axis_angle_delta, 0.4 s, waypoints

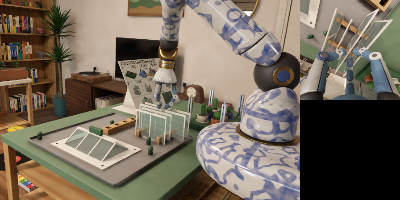R 479 -116 134, 0 7 -100, 0 -100 -7, 22, tips 0 -19 147, 16 9 146, -17 10 146. Base. Camera -59 727 410, 56 -79 -25, -80 -59 6

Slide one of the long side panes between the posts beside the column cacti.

position: 0.0 0.0 -2.5; rotation: -0.41 -0.65 0.63 0.6; gripper: 2.2; thumb: 0.0 0.0 -0.1; index: 0.0 0.0 0.0; middle: 0.0 0.0 0.0
base: 0.0 0.0 0.0
